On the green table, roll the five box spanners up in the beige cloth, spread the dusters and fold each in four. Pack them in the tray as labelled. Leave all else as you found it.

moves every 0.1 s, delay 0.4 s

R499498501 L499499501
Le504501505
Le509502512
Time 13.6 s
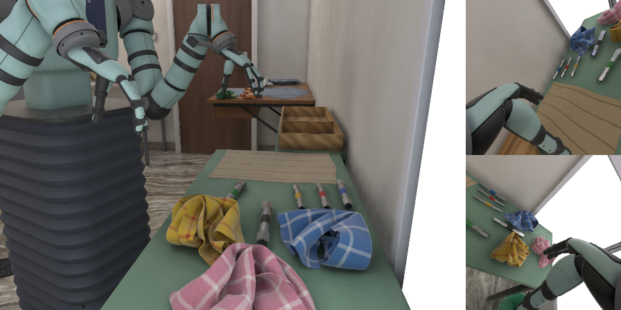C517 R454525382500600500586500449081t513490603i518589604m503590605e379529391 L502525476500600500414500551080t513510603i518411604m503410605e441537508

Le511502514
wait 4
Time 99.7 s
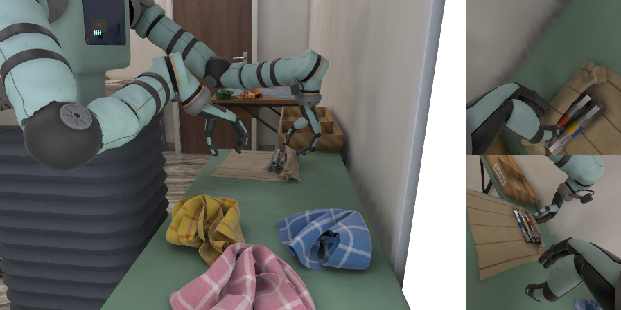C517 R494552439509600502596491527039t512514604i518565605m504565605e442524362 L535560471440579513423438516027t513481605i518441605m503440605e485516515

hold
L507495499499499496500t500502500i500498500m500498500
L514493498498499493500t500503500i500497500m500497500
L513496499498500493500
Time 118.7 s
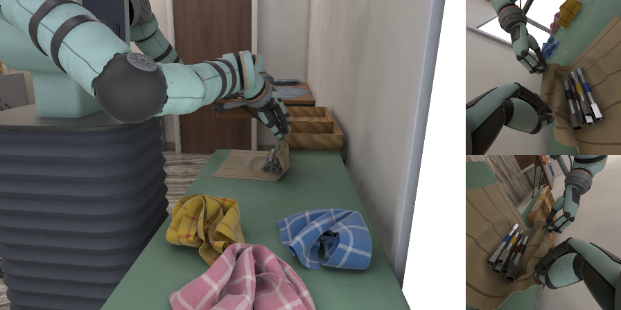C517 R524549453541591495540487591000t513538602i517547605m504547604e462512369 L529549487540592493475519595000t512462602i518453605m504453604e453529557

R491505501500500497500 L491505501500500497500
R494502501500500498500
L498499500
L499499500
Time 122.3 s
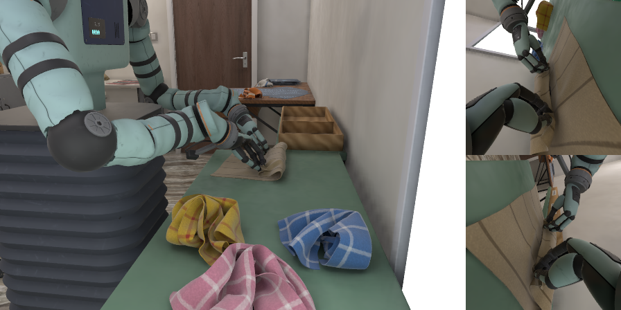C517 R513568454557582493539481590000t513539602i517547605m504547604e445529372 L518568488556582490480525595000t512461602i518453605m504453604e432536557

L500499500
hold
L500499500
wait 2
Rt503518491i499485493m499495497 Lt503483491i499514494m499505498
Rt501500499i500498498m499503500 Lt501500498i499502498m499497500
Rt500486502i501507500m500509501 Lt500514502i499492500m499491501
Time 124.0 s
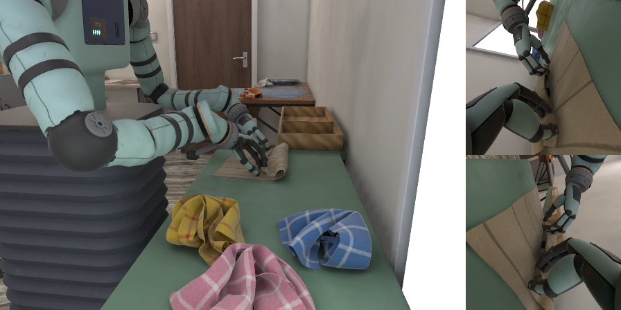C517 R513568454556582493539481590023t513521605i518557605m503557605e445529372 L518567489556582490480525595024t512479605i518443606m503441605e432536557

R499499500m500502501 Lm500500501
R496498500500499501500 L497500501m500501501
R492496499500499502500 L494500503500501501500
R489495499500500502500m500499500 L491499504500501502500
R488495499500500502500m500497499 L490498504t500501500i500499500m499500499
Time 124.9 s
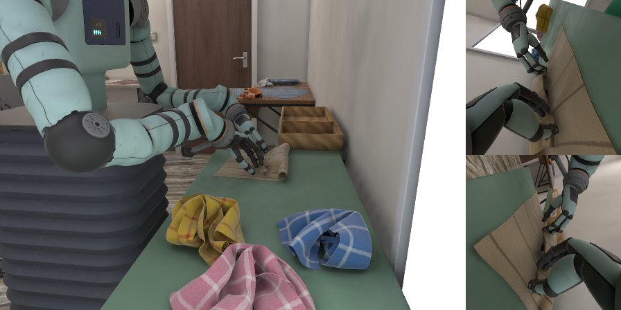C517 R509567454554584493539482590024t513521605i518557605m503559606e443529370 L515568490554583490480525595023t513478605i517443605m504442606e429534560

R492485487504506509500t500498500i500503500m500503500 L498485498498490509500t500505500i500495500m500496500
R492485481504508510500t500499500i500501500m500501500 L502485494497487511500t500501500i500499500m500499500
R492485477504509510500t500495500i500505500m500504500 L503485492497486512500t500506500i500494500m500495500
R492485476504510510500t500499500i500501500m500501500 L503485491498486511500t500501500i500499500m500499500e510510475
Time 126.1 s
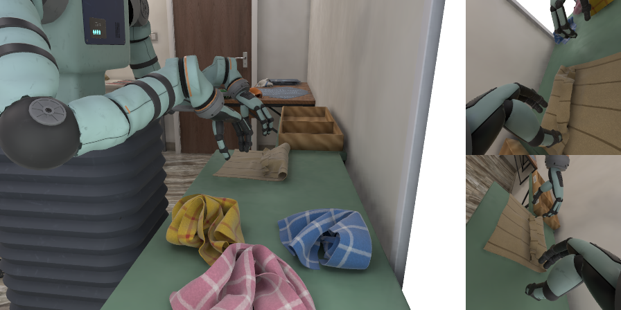C517 R498552435520598497568489573039t512514605i518565606m503565605e438522356 L514553486520598497433516573045t512489605i518432606m503432606e436541543

R500499499
hold
hold
R498500506500495502500 L495500504500507502500
R496502512500490503500t500499500 L492502507501514503500
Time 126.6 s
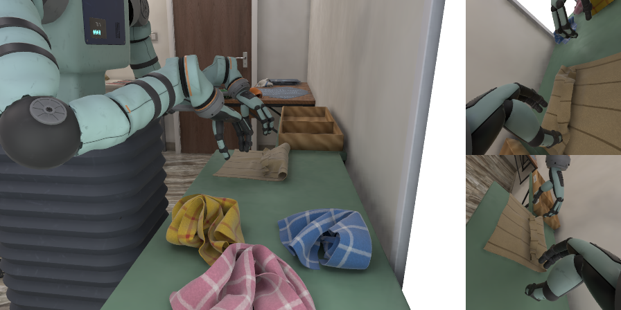C517 R498552436520598496568489573039t512514605i518565606m503565605e439522357 L514553486521598497434516573045t512489605i518431606m503432606e436541543

R496503514500488503500 L492502508502516503500i500501500
R496503514500488504500 L492502508502517504500m500501500
R495502514500488504500 L492502507502517504500e511490517
R495502513499488504500i500501500m500501500 L492502507502517503500t500499500e510491514
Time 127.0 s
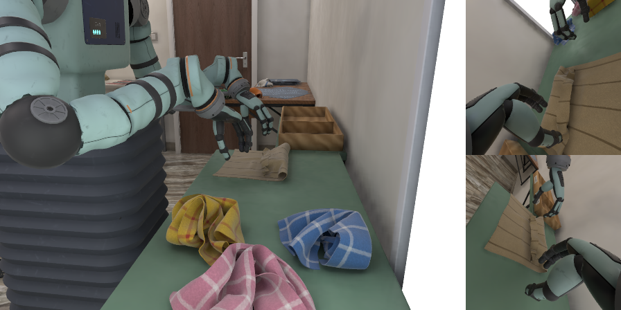C517 R498552437518598497564490576040t512514605i518565606m503565605e441521357 L513553487519598496439515578045t512489605i518431606m503432606e437539548

R495502513499488504500 L491502507502517503500e510489514
R495502513500489504500 L491502507502516504500e511488513
R495502513500489504500 L492501507502516504500e512489511
R495502514500488504500 L492502507502517503500m500501500e512490509
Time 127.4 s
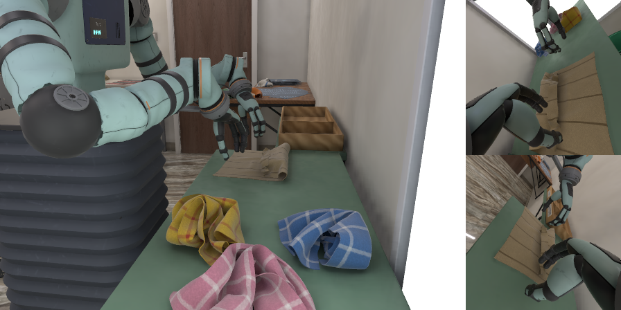C517 R496555444512599500547495588040t512513605i518566606m503566605e447518359 L509555491512599496463509593044t512489605i518432606m503432606e442534556

R496502513500488503500 L492502507502517503500i500501500e512490508
R496502513500488503500 L492502507502516504500e512490506
R495502513499489504500 L491502507503516504500e512491505
R495504513500489504500 L491503506502516503500
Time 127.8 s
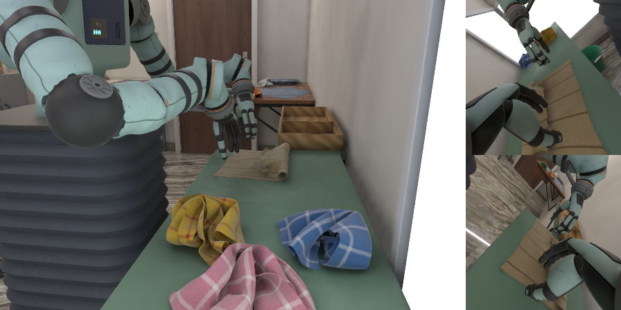C517 R494556450507600500533497594041t512513605i518566606m503566605e454516362 L506556494507600496485505599044t512489605i518432606m503432606e446530561

R494513511501489502500 L492513505500515502500
R493520509502491500500 L493520504499513501500
R495513504501495500500 L495513502499508500500
L498503500
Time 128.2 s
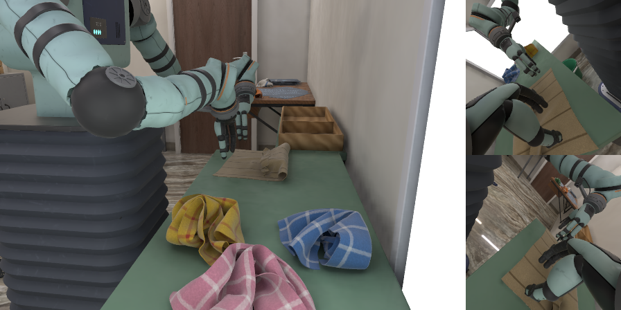C517 R492558456501600501514499599041t512513605i518566606m503566605e459514367 L502558497500600499513501599043t512489605i518433606m503433606e451526564

R499499499 L499499499
hold
R499499500500501500500 L499499499
R497501500500505500500 L498501500501498500500
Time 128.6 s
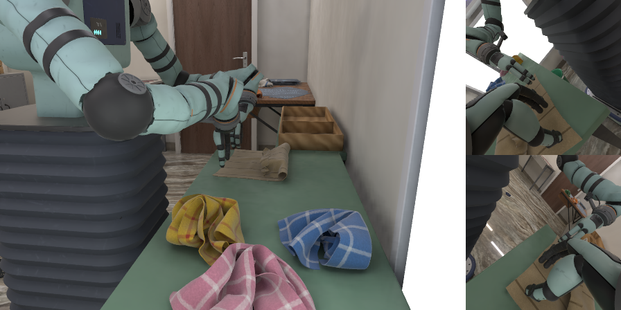C517 R491564459500600502505498600041t512513605i518566606m503566605e459517370 L500564499499600497526503597043t512489605i518433606m503433606e450527563

R496504500500509500500 L497504501501496500500
R495505500500510499500 L497505500501495500500
R495504500500510499500 L497505500501496500500
R496504500500507500500 L498504500500498500500
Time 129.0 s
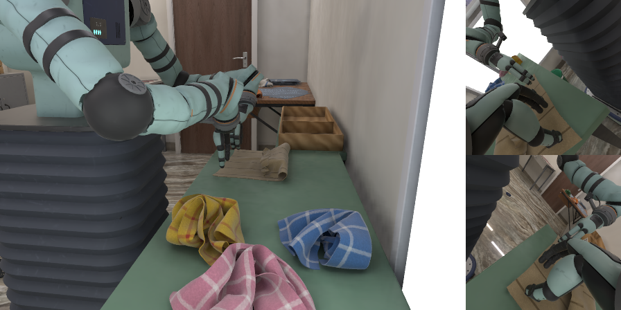C517 R490565459500600502510498599041t512513605i518566606m503566605e458517370 L500565499499600498524502597043t512489605i518433606m503433606e450527563

R498504500500503500500 L499503499
R499504500500502500500 L499503499
R499504500500502500500 L499502500
L499501500
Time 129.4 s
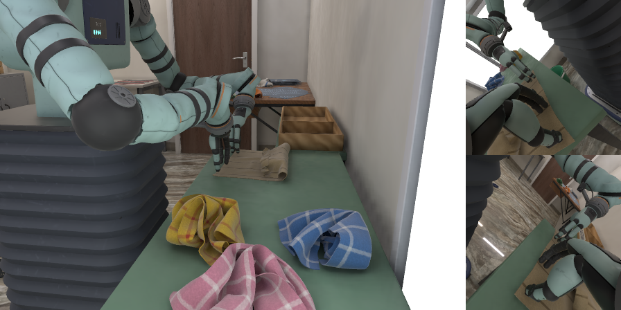C517 R489568459500600502522498598041t512513605i518566606m503566605e454521370 L499568499499600499519502598043t512489605i518433606m503433606e447528562

hold
Rt501499500 Lt500499500
Lt501499500
Rt501501500i500499500m500499500 Lt501498500i500502500m500501500
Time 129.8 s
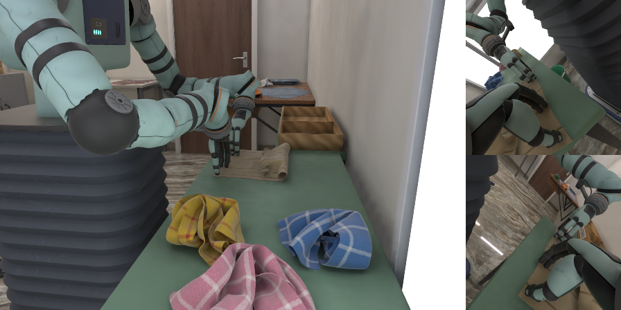C517 R489569459500600502524498597041t512513605i518566606m503566605e453522370 L499569499499600499519502598043t512489605i518433606m503433606e447529562

L499499499t501494499i500504499m500503499
Rt501502500i500498500m500498500 Lt501487498i500508499m500505499
R499500500t501508499i500495499m500497499 L499499498t502479496i500513498m500508499
R499500501t502516497i500490498m500495498 Lt501481496i500513498m501508499
Rt502524494i500485497m500492498 Lt500490498i500508499
R499499501t502520494i500487497m500492498 L499498499t499513503i500492502m500497501
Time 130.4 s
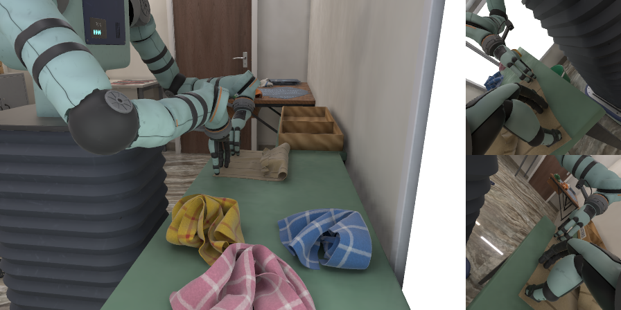C517 R489569459500600501524499597039t512513605i518565606m503565605e453522370 L499569499499600499519501598029t513480603i518439605m503437605e447529562

R499498501t501509498i500493499m500494500 L498498498
R499498501t500500501i500499500 Lt499512503i500493501m500497501
R500499501t499494503i500503501m500500501
Rt499489504i500507502m500502501 L499499498t499500500i500502500m500502500
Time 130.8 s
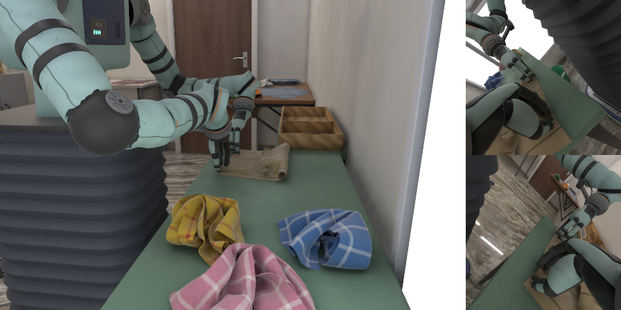C517 R489569460500600502524498597007t514534600i518551603m503557603e453522371 L499569498499600499519502598012t513470602i518447604m504443604e447529562

Rt499486503i500508502m500504501 Lt500499500
R499498501t499491502i500505502m500502501 Lt500498500i500502500m500502500
Rt499494501 L499499499t501494499i500502499
Rt500498501i500499500m500499500 L499499498t501487497i500507498m500503499
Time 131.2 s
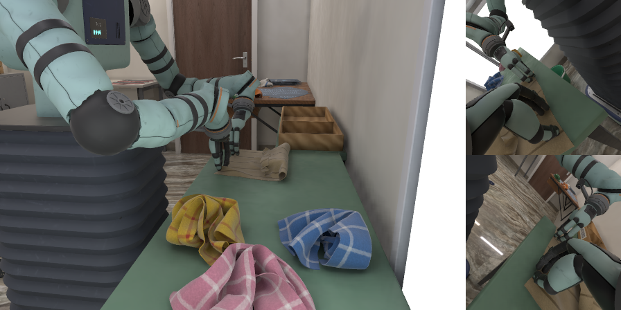C517 R489569460500600502524498597011t514531602i518552604m503555604e453522371 L499569498499600499519501598028t513481605i518440605m504440605e447529561

R500499500t500504500 Lt502479494i500512497m500506498
R500500501t501509499i500495499m500498500 L499499498500499499500t502476490i500515495m500508497
R499500501t501517495i500491497m500496498 Lt502481491i499513495m500508497
Rt502520493i499488496m500494498 Lt499515505i500493503m500498502
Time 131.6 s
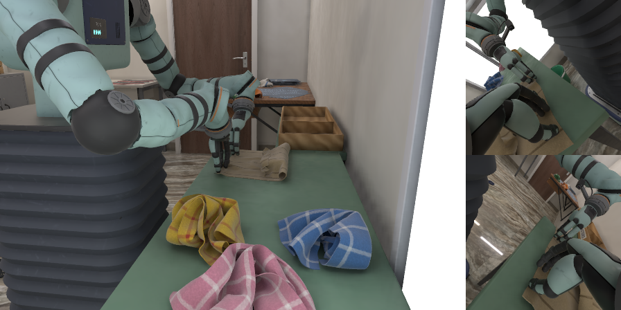C517 R489569461500600502524498597022t513522604i518557605m503557605e453522372 L499569497499600499519501598015t513472603i518446604m504443605e447529561

Rt501512496i500493498 L499498499
Rt499486504i500507503m500502502
R499498500
hold
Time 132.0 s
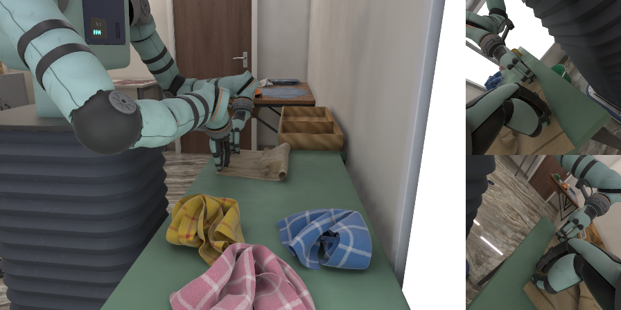C517 R489570461500600502524498597000t514539600i517547602m503552603e454522372 L499569497500600499518501598003t513465601i517450604m504448604e447529561

R499499499 Li500499500
Lt499502500
Rt500497501
R499498500m500501501 L499497500
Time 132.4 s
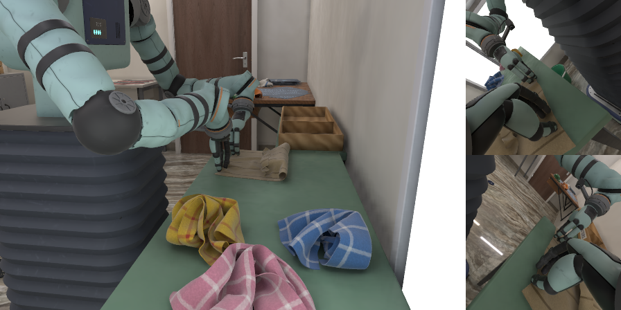C517 R489569461500600502524498597016t513526604i517554605m503554605e454522372 L499569497500600499518501598016t513475604i518446605m504445605e447529561

R499492500 L500493500t500501501
R500489500t500495500i500503500m500503500 L500491500500501500500t500503500i500497500m500497500
R500492500t500498500 L500494501t500502500
L500497502t500503500i500496500m500496500
R500498499t500498500i500504500m500504500 Lt500503500i500496500m500497500
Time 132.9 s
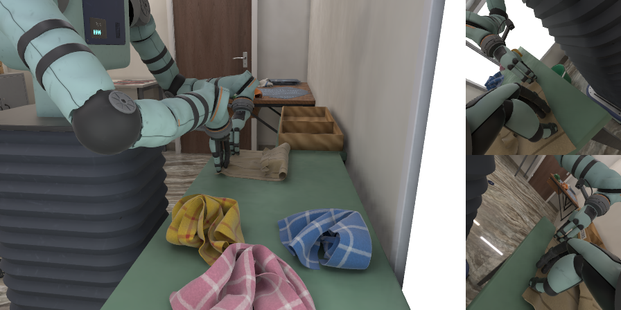C517 R489568461500600502524498597020t513523605i517555605m503555606e454522372 L499568497500600499518501598019t512477604i518446605m504445605e447529561

Ri500503500m500503500 L500498501t500503500m500497500
R500499500t500495500i500505500m500505500 Lt500504500i500496500m500496500
R500499500t500498500i500502500m500502500 L500499500
Rt500494500i500505500m500505500 L499499501t501505500i500495500m500495500
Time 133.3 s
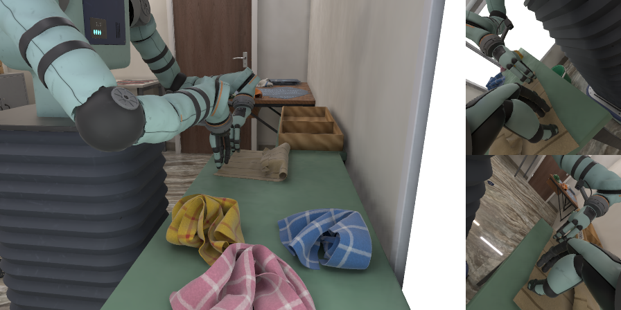C517 R490566461500600502524498597025t513520605i517558605m503558605e455521372 L499567498500600499519501598026t512480605i518441605m504441605e448528562

R500499499t500498500i500502500m500502500 L499499501t501503500i500497500m500497500
Rt500494500i500506500m500506500 L500498501t500506500i500495500m500495500
R500499500 L500499500i500496500m500496500
R500501500 L499501500
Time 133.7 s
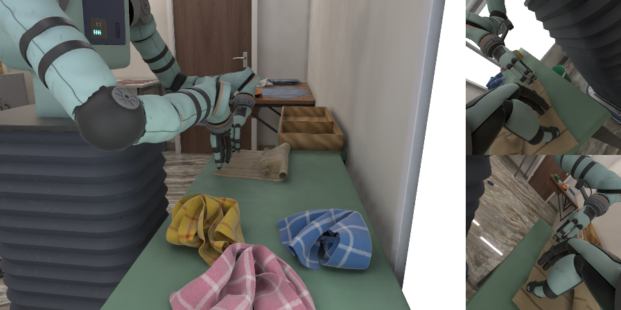C517 R490566462500600502524498597033t513517605i517562606m503562605e455521372 L500567498500600499519501598033t512483604i518437605m504437605e448528562

R499504500 L499503500
R499505499 L499504499
R499504499 L499503499
hold
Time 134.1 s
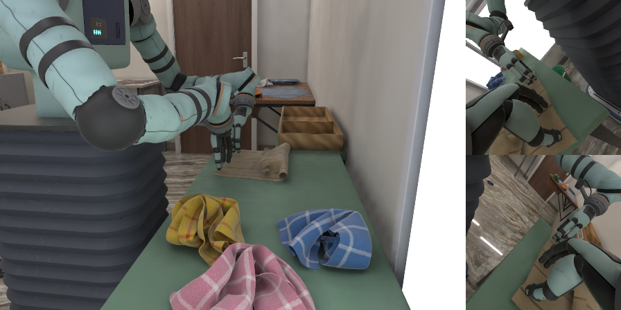C517 R490567462500600502524498597044t512511605i518568606m503568606e455521372 L500567498500600499519501598044t512489605i518432605m504432605e448528562

L499499500
R499499500
hold
hold
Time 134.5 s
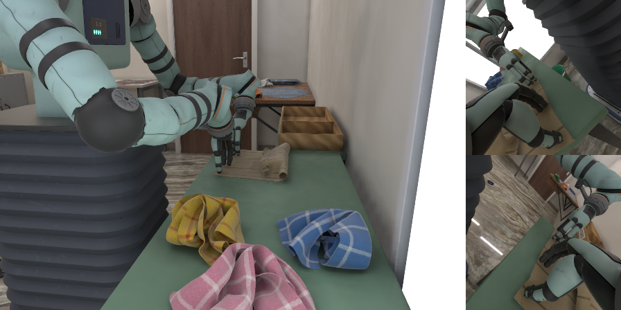C517 R490569461500600502524498597046t512511605i518568606m503569605e454522372 L500569498500600499519501598045t512490605i518432605m504431605e447528562

R499500500 L499500499
Rt501499500 L499501499
R499501499 L499502500
Lt501500500
hold
R499501500t501501500i500499500m500499500 Lt501498500i500501500
Rt501508499i500495499m500497499 Lt501492500i500505500m500502500
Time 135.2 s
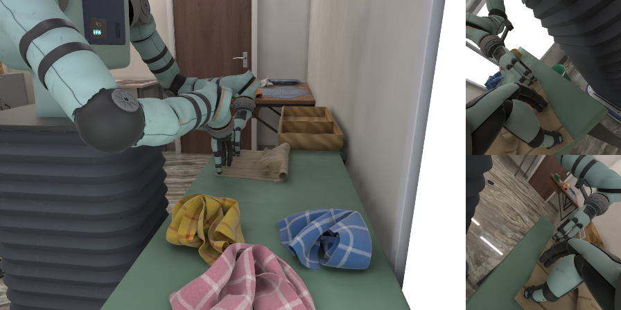C517 R490569462500600502524498597046t512510605i518568606m503569605e454522373 L500569498500600499519501598046t512490604i518432605m504431605e447529562

Rt501516498i500490499m500495499 Lt501486498i500509499m500505499
Rt502519497i500489499m500493499 Lt502481497i500510499m500506499
Rt501515497i500491499m500493499 L499501499t502480496i500511498m500507499
Rt501507499m500494500 Lt501489498i500508499m500506499
R499500500t500500501i500497500 L499501500t500499501i500505500m500504500
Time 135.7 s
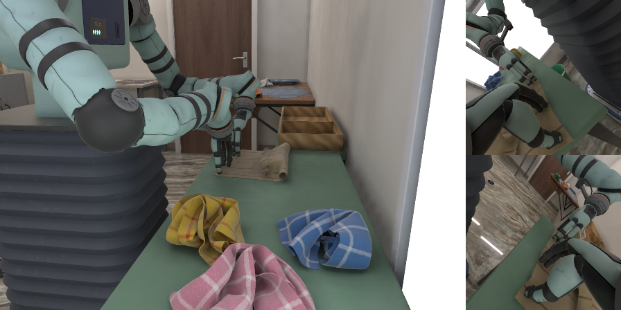C517 R490569461500600501524499597037t512516604i517563605m503566605e455522373 L500569498500600499519501598038t512486604i518436605m504433605e448528562

R499501500t499496501i500499500 Lt499504502i500503500
Rt499496501m500498500 Lt499505502i500502500m500501501
Rt500496501 Lt499504501
hold
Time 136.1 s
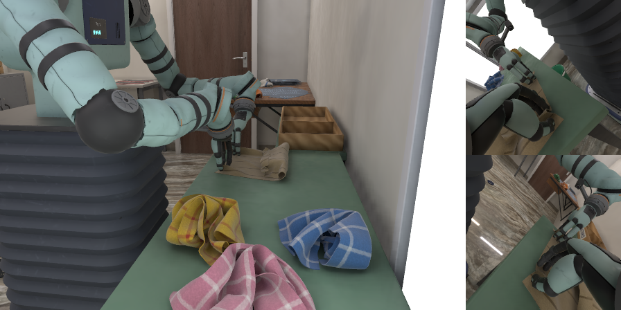C517 R490570462500600502524498597017t514529602i518557604m503559604e454522373 L500570498500600498519502598015t514469601i518442604m504441604e447529561

Rt500495502i500502501m500501501 L499502500t500505501i500500501m500499500
Rt500491502i500505501m500503501 Lt500509501i500497500m500497500
Rt500490502i500506501m500504501 Lt500510502i500495501m500496501
Rt500490501m500504500 Lt500510502
Rt500490501i500504500m500503500 L500501500t500510502i500495501
Rt500490501m501503500 Lt500510501i500496500m500498500
Rt500490501m500501500 Lt500509501
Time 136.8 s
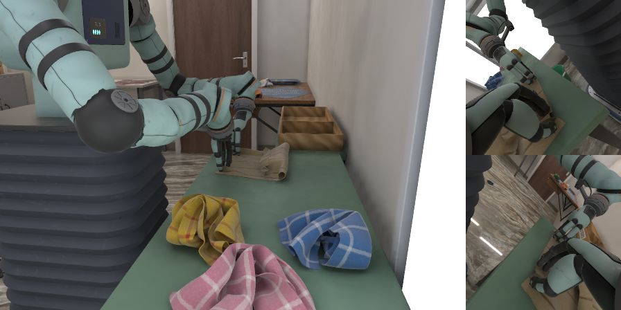C517 R490569462501600502524498597023t513524604i518559605m503560605e454522373 L500570498500600498519502598023t513476603i518442605m504440605e447529561

L499502501t500509500
R499501499t500491501m500499500 Lm500501500
Rt500498500i500497500m500497500 Lt500502500i500503500m500503500
R500501500t501507499i500496499m500498499 Lt500492499i500504499m500502499
